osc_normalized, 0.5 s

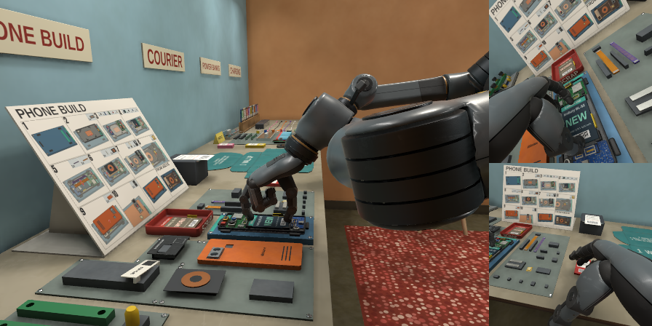R 453 -326 911, 5 52 -85, 100 -8 0, 96, tips 17 -13 122, 29 106 123, 6 107 125, -18 107 121. L 533 -8 832, 0 -2 -100, -98 -22 0, 38, tips 16 -10 121, 27 -84 122, 6 -45 63, -14 -42 56. Base. Camera 404 633 1083, 26 -94 -21, -97 -26 -3

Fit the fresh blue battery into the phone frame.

[-0.002, -0.001, 0.000, 0.000, 0.000, 0.000, -1.00, 0.000, 0.000, 0.000, 0.000, 0.000, 0.000, 0.000, 0.000, 0.000, 0.000, 0.000, 0.000, -0.003, 0.001, 0.057, 0.000, 0.000, 0.000, 0.53, 0.000, 0.000, 0.000, 0.000, 0.000, 0.000, 0.000, 0.000, 0.000, 0.000, 0.000, 0.000, 0.000, 0.000, 0.000]
